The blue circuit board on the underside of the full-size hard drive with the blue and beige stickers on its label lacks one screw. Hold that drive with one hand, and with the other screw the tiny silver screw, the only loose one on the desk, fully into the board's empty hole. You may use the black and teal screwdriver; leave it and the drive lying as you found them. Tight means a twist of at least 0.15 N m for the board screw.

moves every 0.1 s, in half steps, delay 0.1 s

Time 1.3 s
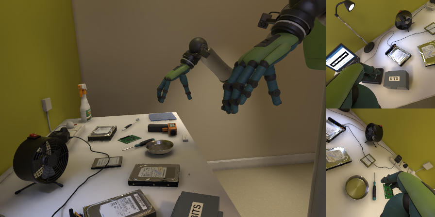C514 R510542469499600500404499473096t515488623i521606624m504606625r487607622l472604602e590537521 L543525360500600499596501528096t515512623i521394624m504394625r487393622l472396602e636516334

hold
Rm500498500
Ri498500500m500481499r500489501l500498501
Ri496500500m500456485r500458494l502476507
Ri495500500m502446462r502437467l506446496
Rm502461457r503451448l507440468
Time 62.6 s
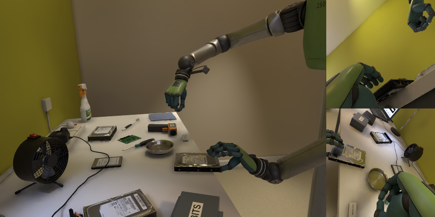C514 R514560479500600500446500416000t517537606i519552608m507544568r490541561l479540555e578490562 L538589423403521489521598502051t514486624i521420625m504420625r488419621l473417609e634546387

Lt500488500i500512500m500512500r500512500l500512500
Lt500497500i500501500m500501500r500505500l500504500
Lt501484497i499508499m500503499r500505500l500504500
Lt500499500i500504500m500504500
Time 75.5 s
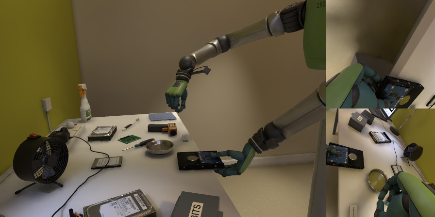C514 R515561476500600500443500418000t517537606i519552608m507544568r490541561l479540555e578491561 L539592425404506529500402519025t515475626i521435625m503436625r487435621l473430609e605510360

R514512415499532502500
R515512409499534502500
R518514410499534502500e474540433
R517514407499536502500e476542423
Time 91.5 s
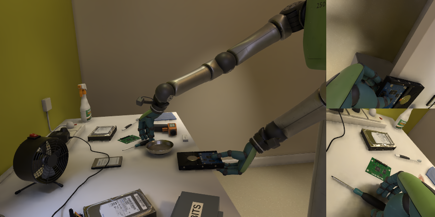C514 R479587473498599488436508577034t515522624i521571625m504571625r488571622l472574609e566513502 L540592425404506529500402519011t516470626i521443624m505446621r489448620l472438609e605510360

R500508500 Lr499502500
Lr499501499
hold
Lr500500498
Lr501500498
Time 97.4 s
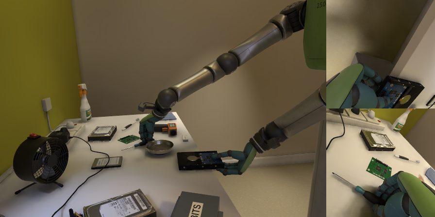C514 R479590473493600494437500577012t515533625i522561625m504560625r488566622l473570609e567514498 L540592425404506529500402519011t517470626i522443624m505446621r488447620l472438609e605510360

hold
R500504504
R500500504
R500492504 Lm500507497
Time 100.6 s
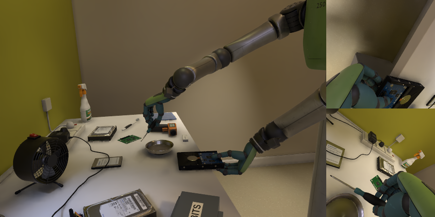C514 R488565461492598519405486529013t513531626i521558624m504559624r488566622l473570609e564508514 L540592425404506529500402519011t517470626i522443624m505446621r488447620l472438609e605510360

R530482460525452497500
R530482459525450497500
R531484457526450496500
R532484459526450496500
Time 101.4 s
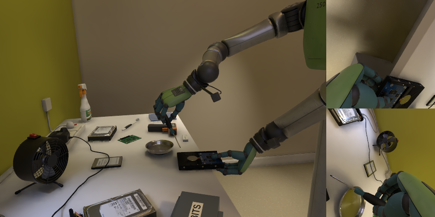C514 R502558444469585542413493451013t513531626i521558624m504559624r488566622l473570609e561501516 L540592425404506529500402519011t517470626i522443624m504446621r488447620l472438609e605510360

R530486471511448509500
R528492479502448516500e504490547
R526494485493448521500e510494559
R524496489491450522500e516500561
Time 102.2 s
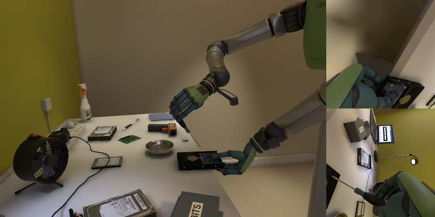C514 R512553434427568500477475406013t514531626i521558624m504559624r488566622l473570609e565499535 L540592425404506529500402519011t517470626i522443624m504446621r488447620l472438609e605510360

R519496491488450523500
R519498491489450521500
R521498487489450521500
R520500489491454520500 Lt500476493
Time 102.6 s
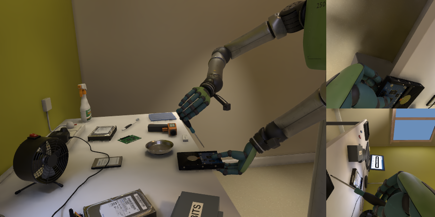C514 R517551430423553465519467408013t514531626i521558624m504559624r488566622l473570609e573506545 L540592425404506529500402519011t517470626i522443624m504446621r488447620l472438609e605510360

R516502492491458520500e571598486
R515502491491456520500e557582472
R515496489488452523500e533556462
R516494487488450523500
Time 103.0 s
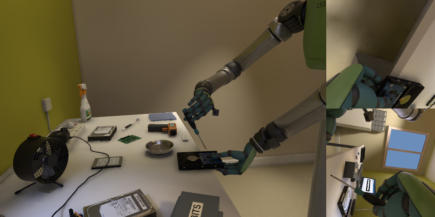C514 R521551427432538437553467422013t514531626i521558624m504559624r488566622l473570609e587525543 L540592425404506529500402519011t516470626i522443624m504446621r488447620l472438609e605510360

R516492487488448523500
R515492485490448524500
R513494484490450524500
R513494484490450524500
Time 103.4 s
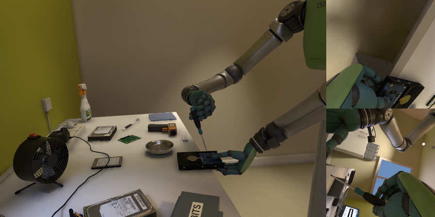C514 R525549423456520413584475451013t514531626i521558624m504559624r488566622l473570609e586529533 L540592425404506529500402519011t516470626i522443624m504446621r488447620l472438609e605510360

R513494484491450522500
R511498483491454520500
R511504485492458518500
R508516490496470516500
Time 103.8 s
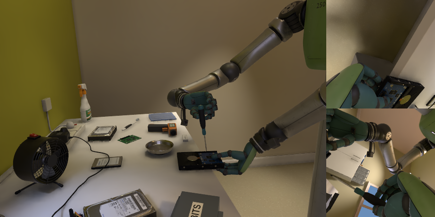C514 R529548420487508401598488486013t514531626i521558624m504559624r488566622l473570609e576525518 L540592425404506529500402519011t516470626i522443624m504446621r488447620l472438609e605510360

R505530493499484508500
R502532496499494502500
R499524497
R500514500
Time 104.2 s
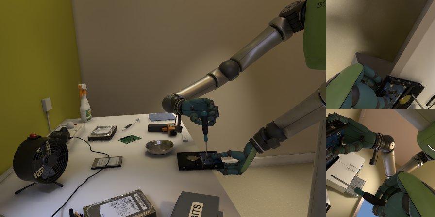C514 R530554418498505400600493497013t514531626i521558624m504559624r488566622l473570609e573522506 L540592425404506529500402519011t516470626i522443624m504446621r488447620l472438609e605510360

R499506502502500501500
R500502500
hold
hold
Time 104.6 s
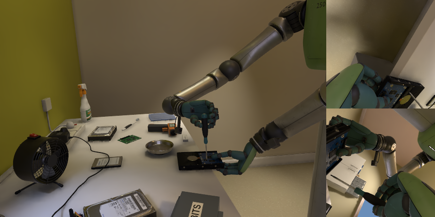C514 R530555419498505400600493497013t514531626i521558624m504559624r488566622l473570609e573522505 L540592425404506529500402519011t516470626i522443624m504446621r488447620l472438609e605510360

R498502499503500503500
R498504499504498506500
R498502499504498506500
R499502497502500505500
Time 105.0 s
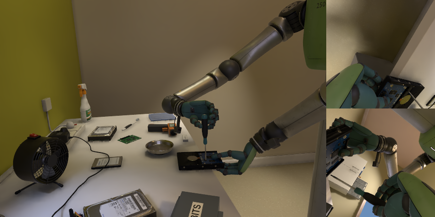C514 R530556418498507400600496498013t514531626i521558624m504559624r488566622l473570609e572521505 L540592425404506529500402519011t516470626i522443624m504446621r488447620l472438609e605510360

Lt501476492
R500502500502500501500
hold
hold
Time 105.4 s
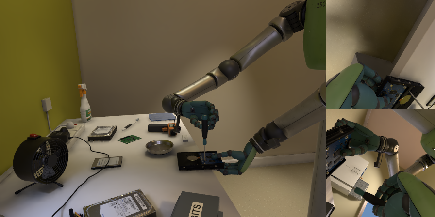C514 R530556418498509400600498498013t514531626i521558624m504559624r488566622l473570609e572521506 L540592425404506529500402519011t516470626i522443624m504446621r488447620l472438609e605510360

R500500500500506500500
R502500501500516500500
R506502500500528500500
R507502499498538499500
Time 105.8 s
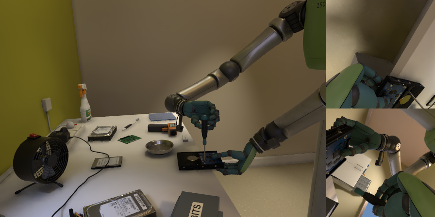C514 R530556418489509401599498489013t514531626i521558624m504559624r488566622l473570609e574523510 L540592425404506529500402519011t516470626i522443624m504446621r488447620l472438609e605510360

R510502498498544499500
R510500498500546500500
R510500496500546500500
R509500495499546502500
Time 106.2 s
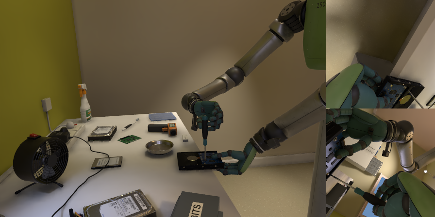C514 R531556418458509410591498458013t514531626i521558624m504559624r488566622l473570609e585531526 L540592425404506529500402519011t516470626i522443624m504446621r488447620l472438609e605510360

R507502494499544502500
R506502496498542499500
R506500496498532499500
R503500497500520500500
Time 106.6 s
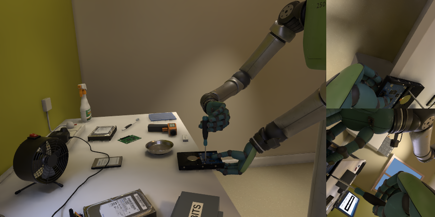C514 R531556418431509428572498431013t514531626i521558625m504559624r488566622l473570609e595537533 L540592425404506529500402519011t516470626i522443624m504446621r488447620l472438609e605510360

R501500498500510500500 Lr500501500
hold
hold
R497498501499506502500
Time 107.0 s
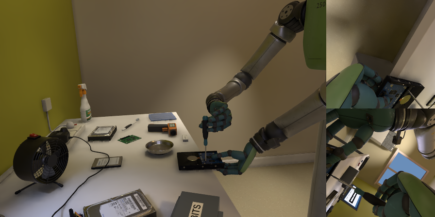C514 R531556417427509433567498426013t514531626i521558625m504559624r488566622l473570609e598538534 L540592425404506529500402519011t516470626i522443624m504446621r488447620l472438609e605510360

R496498500499514502500 Lr501501500
R500498496500526500500 Lr501502499
R503500493500538500500
R504500491502544501500 Lr500502499
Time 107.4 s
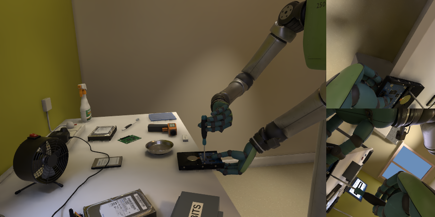C514 R531555417417508444556498417013t514531626i521558624m504559624r488566622l473570609e600539535 L540592425404506529500402519011t516470626i522443624m504446621r488448620l472438609e605510360

R504498491500546500500 Lr499502499
R501498492499546502500
R504500491500546500500
R504500491500546500500 Lr500501499
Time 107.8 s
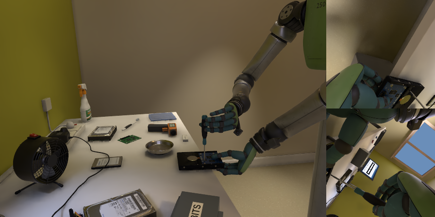C514 R531555417403508476524498403013t514531626i521558624m504559624r488566622l473570609e599540531 L540592425404506529500402519011t516470626i522443624m504446621r487448620l472438609e605510360

R504500491502542501500e525528441
R500500494502532501500e518520451 Lr501501500
R500500496500520500500
R499500497 Lr502501500
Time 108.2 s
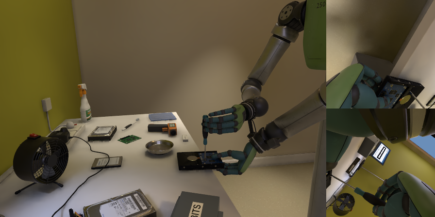C514 R531555416400508503497498400013t514531626i521558625m504559624r488566622l473570609e604546520 L540592425404506529500402519011t516470626i522443624m504446621r488448620l472438609e605510360

R499500497500502500500
hold
Lr499501499
R499500502
R498500504500494500500
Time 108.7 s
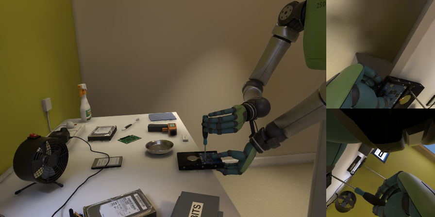C514 R531555416401509506494498400013t514531626i521558625m504559624r488566622l473570609e605547518 L540592425404506529500402519011t516470626i522443624m504446621r489447620l472438609e605510360

R500502506500484500500 Lr499502499
R499502508500472500500 Lr499502500
R497502512500460500500
R497502512500454500500
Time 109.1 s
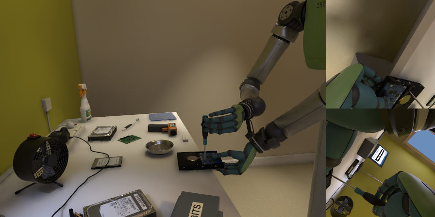C514 R531555417401508494506498400013t514531626i521558625m504559624r488566622l473570609e603544524 L540592425404506529500402519011t516470626i522443624m504446621r487448620l472438609e605510360

R497502512498450499500 Lr501502500
R494500508499450497500 Lr502501499
R494502508501450498500
R495502507500452500500 Lt500476493r502501498
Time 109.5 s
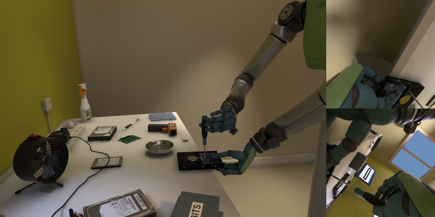C514 R531556418410508458542498409013t514531626i521558625m504559624r488566622l473570609e600539534 L540592425404506529500402519011t516470626i522443624m504446621r488448620l472438609e605510360

R498504506501450498500
R495500507501450498500 Lr500501499
R493500506500450500500 Lr498501500
R492500503500450500500
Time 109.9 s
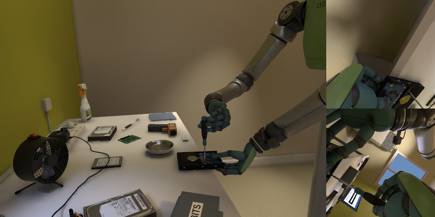C514 R531556418431509428572498430013t514531626i521558625m504559624r488566622l473570609e598539532 L540592425404506529500402519011t516470626i522443624m504446621r489447619l472438609e605510360

R492500503500450500500 Lr499502501
R492500503500450500500 Lr499502501
R492500503501450498500
R493500501501452498500 Lr501501499
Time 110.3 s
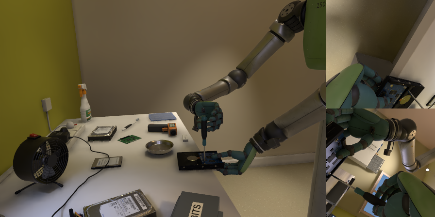C514 R530556418462508408592499462013t514531626i521558625m504559624r488566622l473570609e586533524 L540592425404506529500402519011t516470626i522443624m504446621r487448621l472438609e605510360

R494500500500456500500 Lr502501498
R496500498502466501500 Lr502499498
R496500498502478501500
Lr501500499
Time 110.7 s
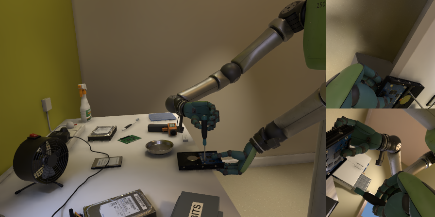C514 R530556419493508401600498493013t514531626i521558625m504559624r488566622l473570609e575524508 L540592425404506529500402519011t516470626i522443624m504446621r488447620l472438609e605510360

Lr500501500
hold
Lr498502501
Lr499502501
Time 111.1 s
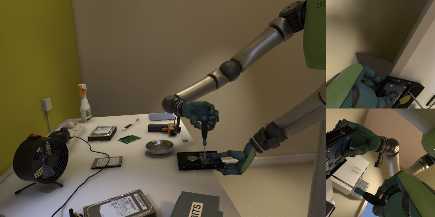C514 R530556418497508400600499497013t514531626i521558625m504559624r488566622l473570609e573522505 L540592425404506529500402519011t516470626i522443624m504446621r489447620l472438609e605510360

R500502500500498500500 Lr499503501
R500504500
R498504499 Lr500502499
R500504500 Lr501500498
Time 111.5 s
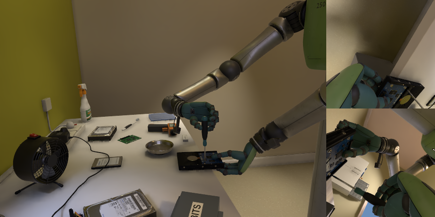C514 R530557418498508400600499498013t514531626i521558625m504559624r488566622l473570609e573522504 L540592425404506529500402519011t516470626i522443624m504446621r487448621l472438609e605510360

R500504500 Lr501497499
Lr501497499
Lr501499499
Lr500501500
Lr500502500
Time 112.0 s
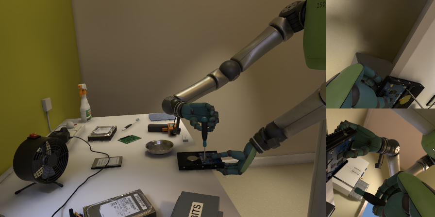C514 R530558418498508400600499498013t514531626i521558625m504559624r488566622l473570609e573522504 L540592425404506529500402519011t516470626i522443624m504446621r488446620l472438609e605510360

hold
Lr500501500
R500504500
R500506500500502500500 Lr500501500
R500506500501506498500 Lr499502500
R502506501501514498500
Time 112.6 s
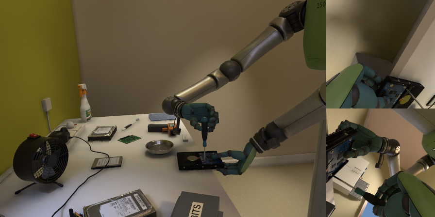C514 R530558418497508400600499497013t513531626i521558624m503559624r488566622l473570609e573522504 L540592425404506529500402519011t516470626i522443624m504446621r488447620l472438609e605510360

R504506500500526500500 Lr500502500
R507506499500536500500
R507506499500542500500 Lr502502499
R507504499500544500500 Lr502502498
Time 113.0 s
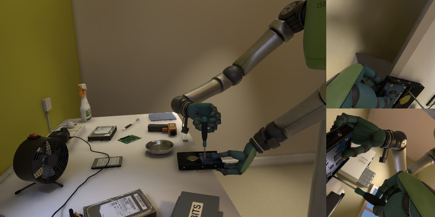C514 R530558418476508403597498476013t513531626i521558624m503559624r488566622l473570609e579528515 L540592425404506529500402519011t516470626i522443624m504446621r487448621l472438609e605510360

R507504499500546500500 Lr502501498
R507506499500546500500 Lr500500498
R507506499500546500500
R506506496500546500500 Lr498501499
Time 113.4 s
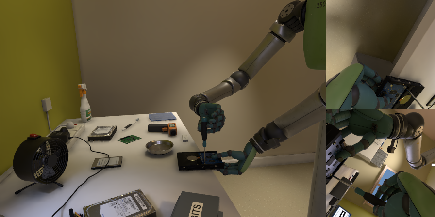C514 R530557418446508417584499445013t513531626i521558624m503559624r488566622l473570609e591536528 L540592425404506529500402519011t516470626i522443624m504446621r489447619l472438609e605510360

R506506496500546500500 Lr499502501
R506506496501544498500 Li498509496r499503501
R506506496500544500500 Lr500504500
R504506495500546500500 Lr500503500
